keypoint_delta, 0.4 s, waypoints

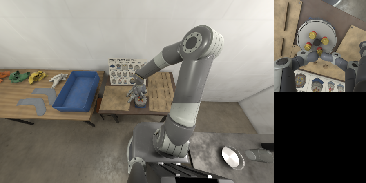R 16 762 446, 0 100 0, -96 0 -30, 5, tips 0 -16 158, 30 108 170, 0 11 160, -30 106 170. Camera 875, 0 84 55, 100 0 0

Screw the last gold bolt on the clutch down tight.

R500500502495500481508500518t500503498i500497502m500495497r500494503
